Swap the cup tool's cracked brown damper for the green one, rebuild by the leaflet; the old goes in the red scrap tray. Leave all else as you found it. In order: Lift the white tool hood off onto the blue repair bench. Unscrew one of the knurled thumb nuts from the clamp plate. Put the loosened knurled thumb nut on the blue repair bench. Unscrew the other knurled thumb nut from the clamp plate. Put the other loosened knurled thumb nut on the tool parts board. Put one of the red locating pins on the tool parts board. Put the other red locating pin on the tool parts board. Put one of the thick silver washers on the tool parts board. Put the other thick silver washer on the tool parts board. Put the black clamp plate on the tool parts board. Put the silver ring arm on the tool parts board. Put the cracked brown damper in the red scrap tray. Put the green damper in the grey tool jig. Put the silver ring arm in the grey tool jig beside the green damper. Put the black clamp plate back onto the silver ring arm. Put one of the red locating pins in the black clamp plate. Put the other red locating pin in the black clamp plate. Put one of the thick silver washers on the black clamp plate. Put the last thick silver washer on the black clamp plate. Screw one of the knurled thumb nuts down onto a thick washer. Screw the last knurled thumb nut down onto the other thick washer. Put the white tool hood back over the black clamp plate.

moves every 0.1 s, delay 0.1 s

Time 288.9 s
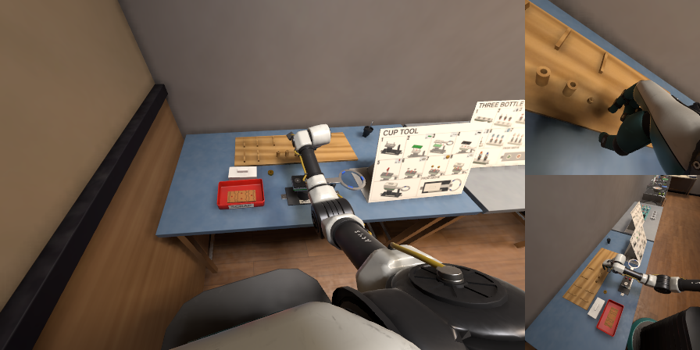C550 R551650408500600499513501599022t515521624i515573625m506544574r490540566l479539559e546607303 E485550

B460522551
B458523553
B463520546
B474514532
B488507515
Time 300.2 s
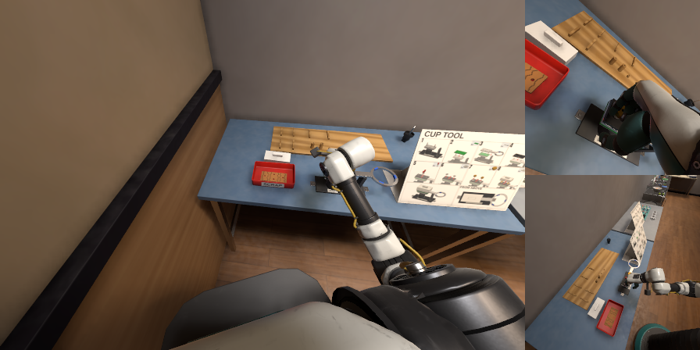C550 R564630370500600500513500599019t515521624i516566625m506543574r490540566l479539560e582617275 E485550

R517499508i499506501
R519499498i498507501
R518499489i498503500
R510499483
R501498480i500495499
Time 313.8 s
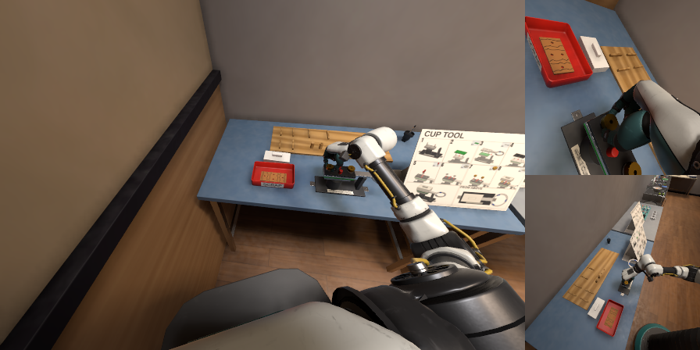C550 R568631375500600500450500587011t514529624i515564625m507545562r490543556l478542551e599601279 E485550

R498498499500501500500t504512497i501491497
Rt500501500i500499500
Rt500498500i500502500
R499497500t501496500i500504500
R499491500t502494500i500507500m500500502r500499502l500499501
R498483501m500498506l500498504
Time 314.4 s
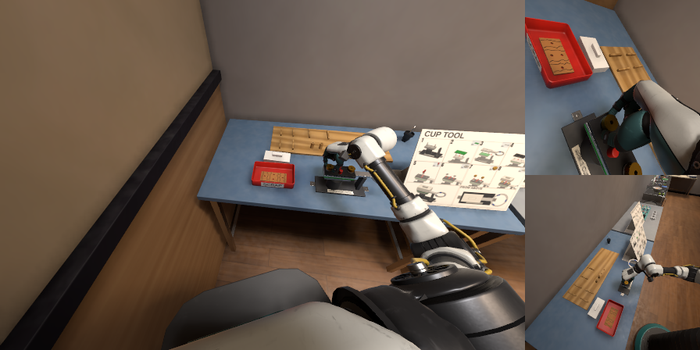C550 R568631375500600500451500587017t514525625i515567625m507546563r490543556l478542551e599600279 E485550

R492478505500503500500m500498507r500498506l500499503
R485480510500506500500m500499507r500499504l501499505
R477489517500509499500m500500505
R473498520500510499500m500500504r500500502l500500503
R474502517500509499500r500500502l500500502
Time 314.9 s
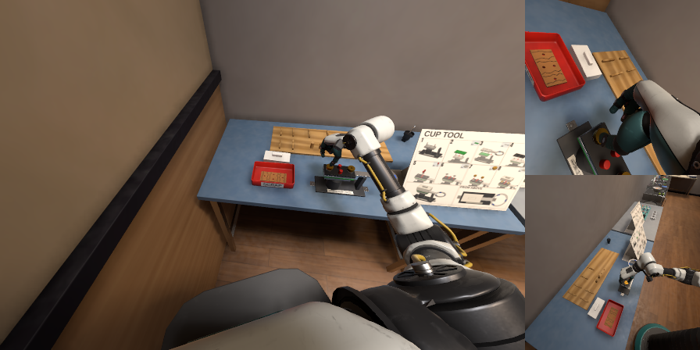C550 R562623380500600500459500591022t515521625i515572625m507543572r490541562l478540557e584608288 E485550

R481502512500507499500t500501500r500500502
R490500506r500500502l501500501
R497499501501502500500r500500502l501500501
hold
hold
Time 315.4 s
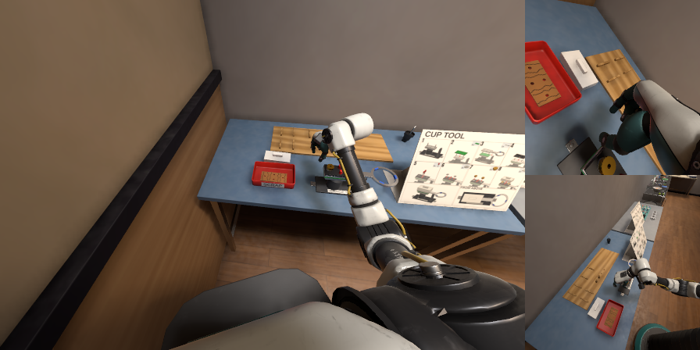C550 R556624384500600500467500594021t515522625i515572625m507543574r490541565l479539559e575611291 E485550

hold
hold
hold
R499498499
hold
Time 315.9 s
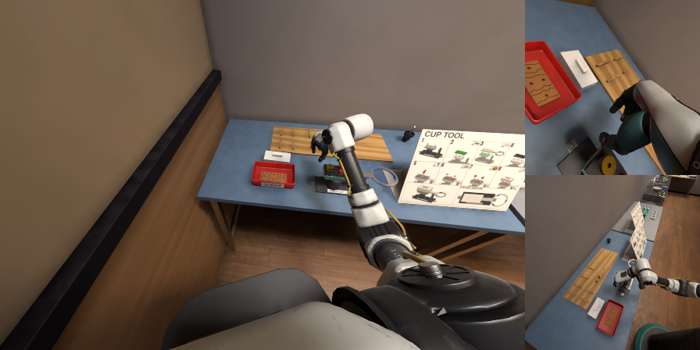C550 R556624384500600500467500594021t515522625i515573625m507543574r490541566l479539559e575611291 E485550

hold
Rt500499500i500502501m499500501
Rt500492501i501510502m499501512
Rt500480501i502520501m498513534
Rt500472499i505524499m498544546
Rt500475497i507522497m499557535
Rm502540514
Ri503505499m502523502
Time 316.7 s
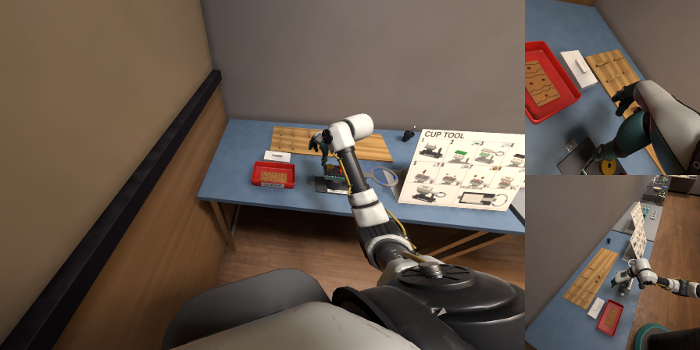C550 R556624384500600500467500594091t515491624i522603625m504592626r490541566l479539559e575611291 E485550

hold
Ri501500500
R498498499t500508501i501496501m500496499
R492499504500503500500t500517501i500488501m500489499
R485501510500506500500t500516501i500489500m500489500
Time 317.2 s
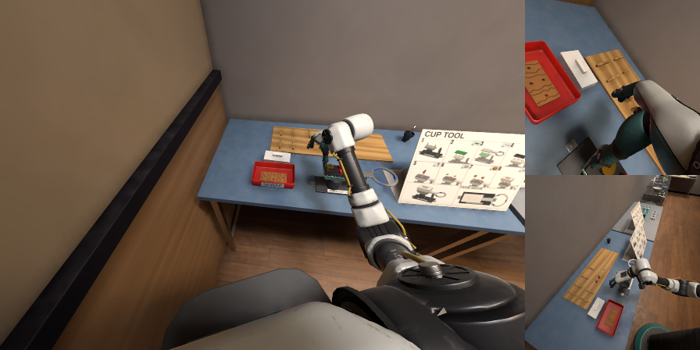C550 R556624385500600500468500595094t515493624i524601626m506602625r490541566l479539559e573612292 E485550

R479505514500508500500t500513500i500492499m501488500
R478509516500508499500t500514500i500491499m500488500
R477511516500508499500t500514500i500489500m500488500
R478511515500509500500t500513500i500488500m500488500
R479511515501509500500t500510500i500488500m500488500
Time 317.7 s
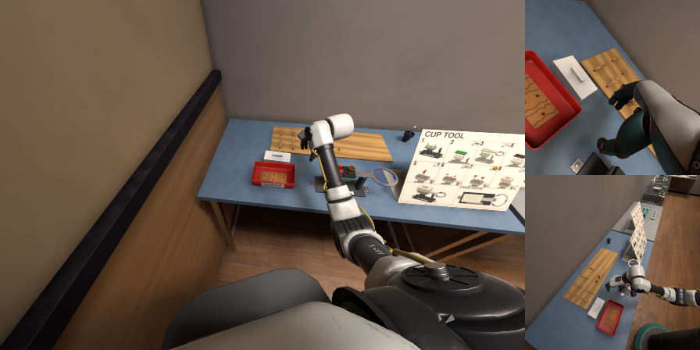C550 R546629392500600499481501598051t515517624i523583625m506582625r490541566l479539559e554614297 E485550

R479511515501509500500i500488500m500488500
R478511515501509499500t500501500i500495500m500495500
R478511515500509499500i500498500
R478510515500508500500t501504499i500498499m500498499
R478510515501508500500t500502500i500497500m500498500
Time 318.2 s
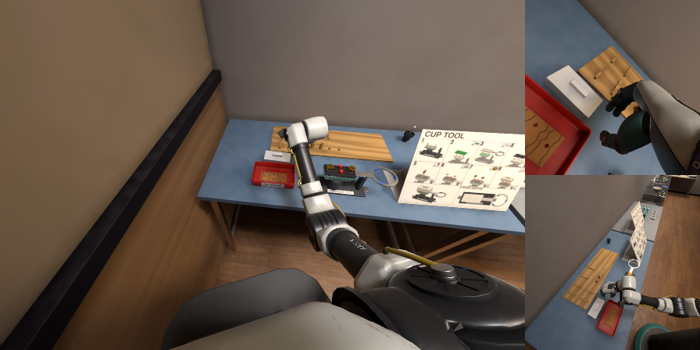C550 R535635401500600499496501600032t515524624i524571625m506571625r490541566l479539559e539611302 E485550

R479511515501509500500t501505499i500497499m500497499
R479511515501509499500t500499500i500499500m500499500
R478511515500509499500t500504499i500498499m500498499
R478510514500508500500t500498501i500501501m500500501
R479509513501508500500t500504500i500499500m500498500
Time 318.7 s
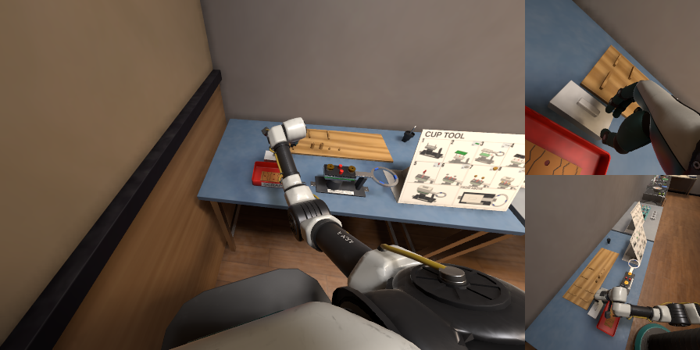C550 R525642409500600499512501599024t515528623i523567624m506567624r490541566l479539559e528605307 E485550

R482508512501507500500t500497501i500501501m500501501
R488505507501505500500
hold
hold
hold
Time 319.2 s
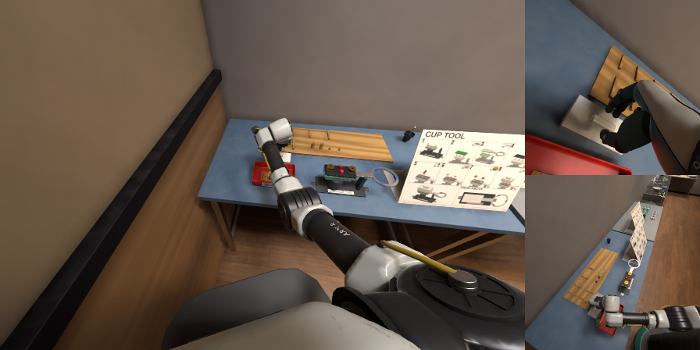C550 R519645413500600500520500598028t515525624i524569626m506568626r490541566l479539559e525600309 E485550

R499498499
hold
R499503500500498500500
R500509500500497500500
R501511500
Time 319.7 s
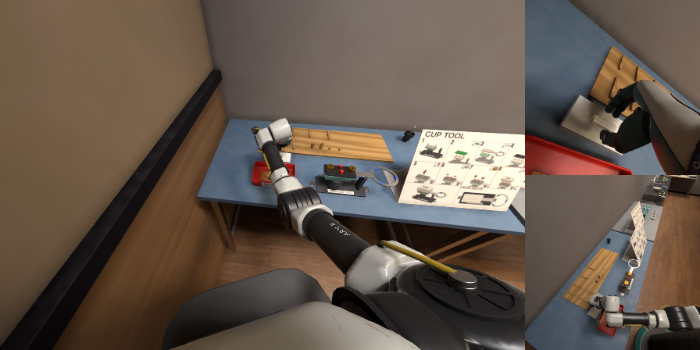C550 R519646413500600500518500598028t515525624i524569626m506568626r490541566l479539559e525600310 E485550

R501510499
R500505499
hold
hold
hold
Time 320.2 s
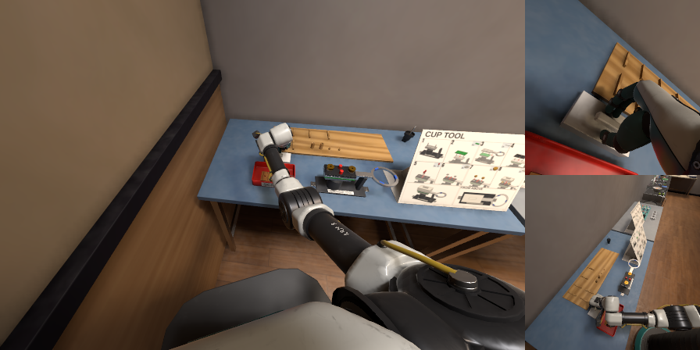C550 R519650414500600500517500598028t515525624i524569626m506568626r490541566l479539559e525600310 E485550

hold
hold
R500498498
hold
hold
R500498499
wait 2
Rt500506500i500494500m500495500
hold
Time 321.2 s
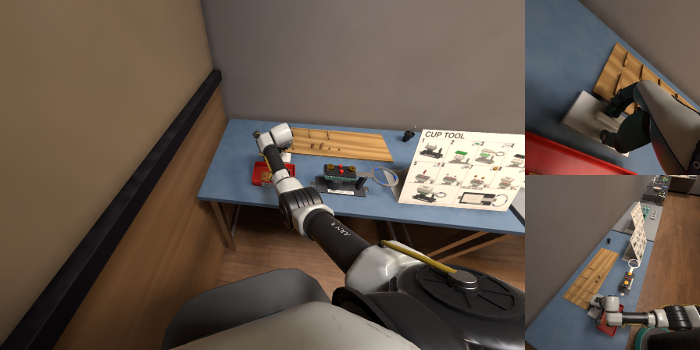C550 R519650414500600500517500598026t515526625i524567626m506567626r490541566l479539559e525600310 E485550

Rt500505500i500493500m500494500
Rt500504500i500494500m500494500
Rt500504500i500494500m500494500
Rt500505500m500495500
Rt500504499i500497499m500498499
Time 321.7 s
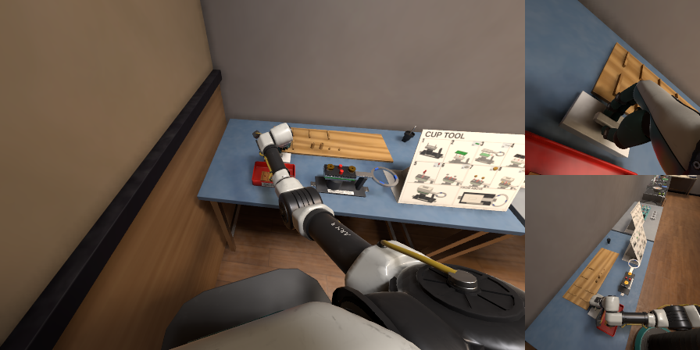C550 R519650414500600500517500598011t515532625i524559626m506559626r490541566l479539559e525600310 E485550

Rt501511496i499494497m500495497r500500498l500500498
Rt502518493i498491496m500492495r500500497
Rt502520492i498490496m499491495r500500497l501500497
R500492498t502520493i498490497m499491496r500500497
R501481497r500500497l501501498
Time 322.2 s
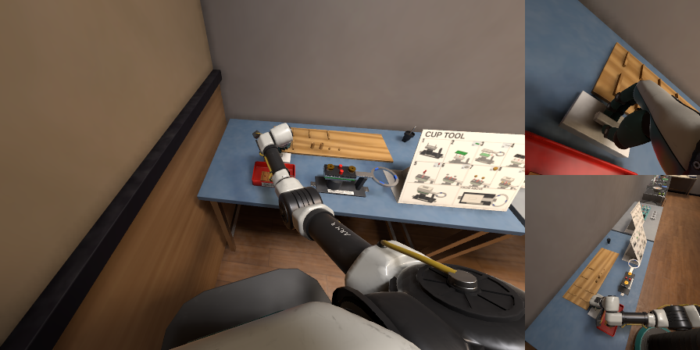C550 R520650413500600500517500598009t515534624i524558625m506558625r490541562l479540556e525600309 E485550

R505469494i498489496r500500497l500500498
R514460489500499500500r500500497l500500498
R524458482
R533461477r500501497l500501498
R538467473
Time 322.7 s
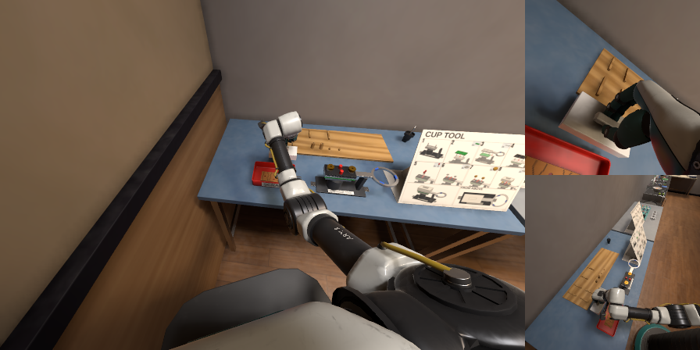C550 R529633407500600500517500599009t515534624i524558626m506558625r490541558l479540553e531606306 E485550

R540469471500499500500
R540469471499498500500r500501499l500501499
R540469472
R541472471
R542477470500499500500
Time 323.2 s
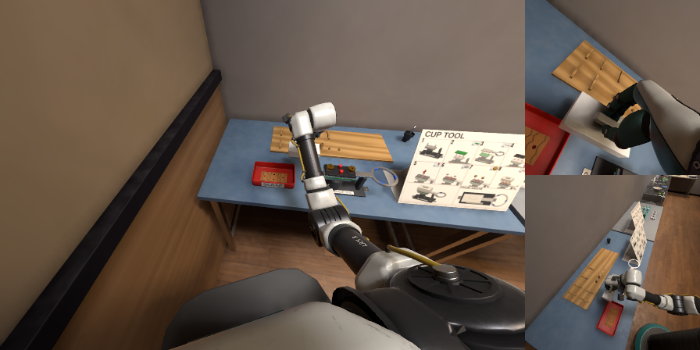C550 R549618394500600500515500599009t515534624i524558626m506558625r490542556l478542551e550611301 E485550

R545483469
R547489468
R546494468499499500500
R541496471
R535497475500499500500
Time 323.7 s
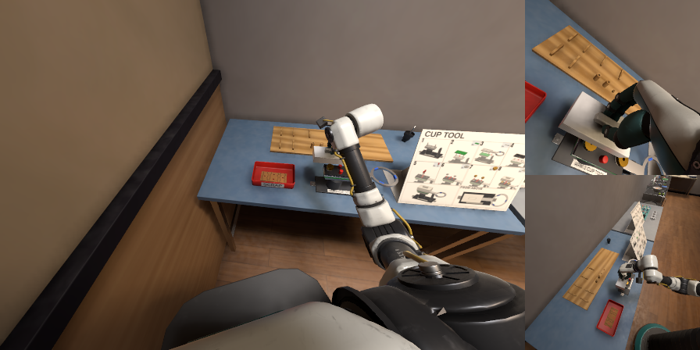C550 R571614379500600500513500599009t515534624i524558626m506558625r490542556l478542551e585607288 E485550

R525502481500499500500
R515507487
R506507494
hold
hold
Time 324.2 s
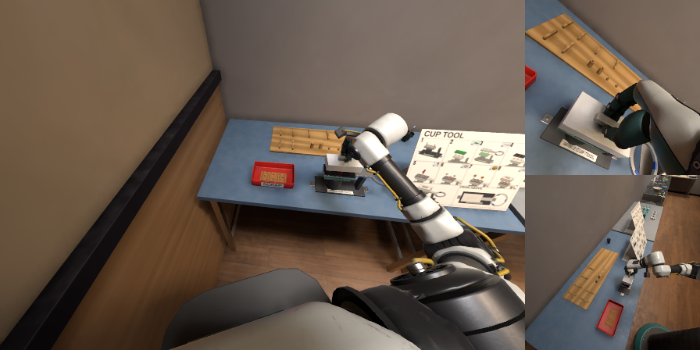C550 R579617373500600500512499599009t515534624i524558626m506558625r490542556l478542551e603596278 E485550

hold
hold
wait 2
R499499500
hold
hold
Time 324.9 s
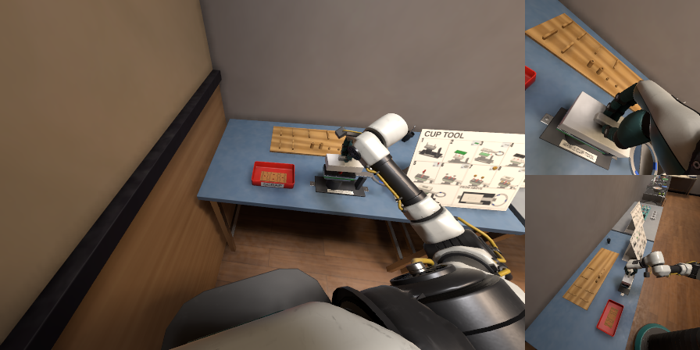C550 R579617374500600500512500599009t515534624i524558626m506558625r490542556l478542551e603596278 E485550

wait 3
R499499500501501500500
R499499500501502500500
R498499499501502500500
hold
R498500499501501500500
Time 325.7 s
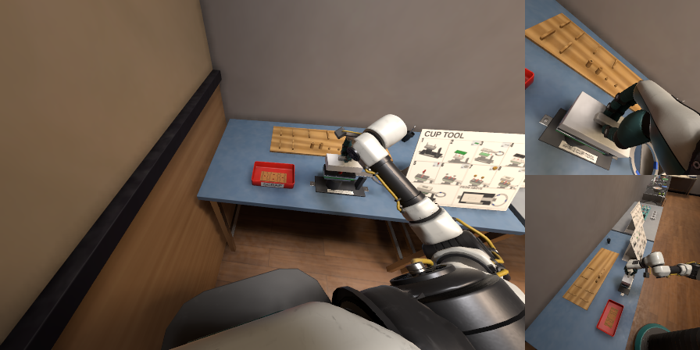C550 R579617374500600502514498599009t515534624i524558626m506558625r490542556l478542551e603597277 E485550

R499502500
R499504500
R499504500
R498504500
R498504500
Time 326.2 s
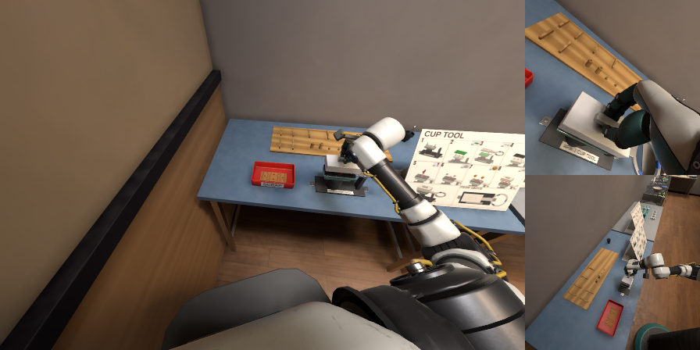C550 R579619374500600502515498599009t515534624i524558626m506558625r490542556l478542551e602598277 E485550

R499504499
R499504499
R499504499
R499504500
R499504500
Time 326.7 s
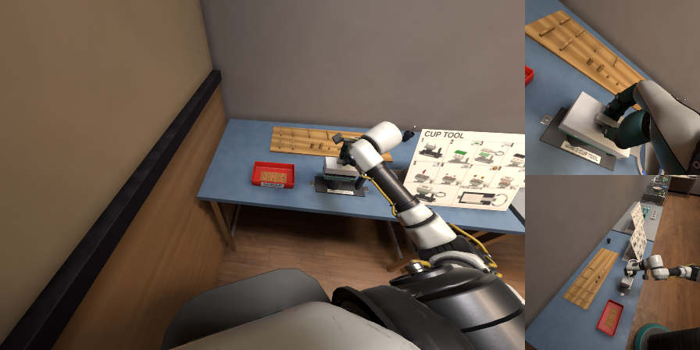C550 R579622374500600502515498599009t515534624i524558626m506558625r490542556l478542551e601600276 E485550

R498504500
R498504500
R499504500
R499503499
hold
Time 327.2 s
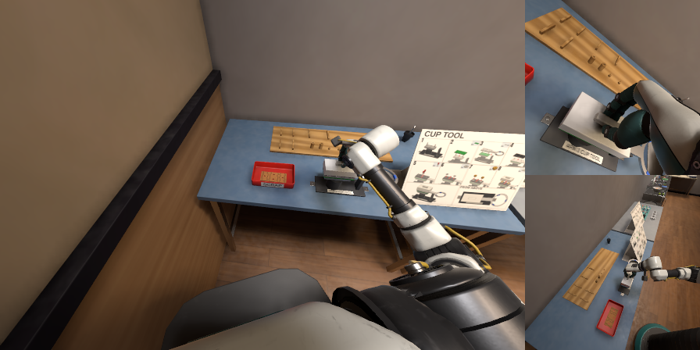C550 R579625374500600502515498599009t515534624i524557625m506558625r490542556l478542551e600602275 E485550

R499498500
R499498500
hold
hold
hold
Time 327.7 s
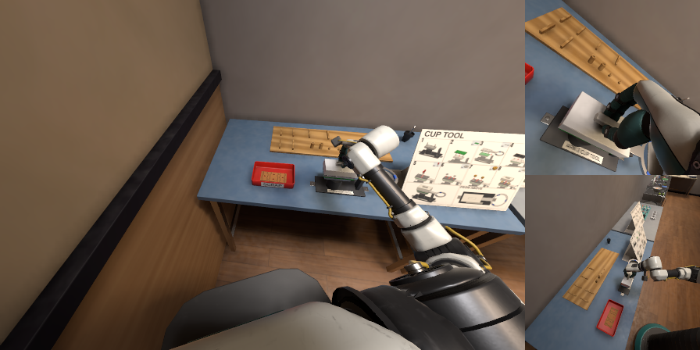C550 R579625374500600502515498599009t515534624i524557625m506558625r490542556l478542551e600601275 E485550

hold
R499500500t504530487i497484494m499486494r499501500
R499503500t506538480i496480491m499482491
R499506499t506539479i496479490m499482490
R499508499t506540479i495479490m500482490
R499510500m500481490
R500511500
R500512500
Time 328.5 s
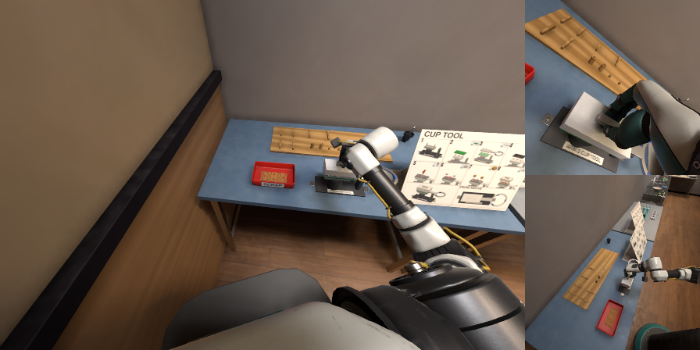C550 R580625375500600504515496599007t514535624i522557625m506557625r490543556l478542551e600602276 E485550

R499513500
hold
R499513500
hold
R499514500
hold
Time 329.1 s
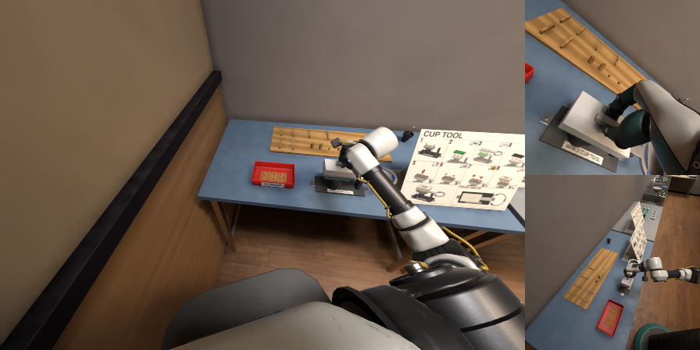C550 R580625375500600503515497599007t515535624i522557625m508557625r490543556l478542551e600603277 E485550

hold
R499513500
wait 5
R498508500
R498503500
R498498500
R498494500
R498494500
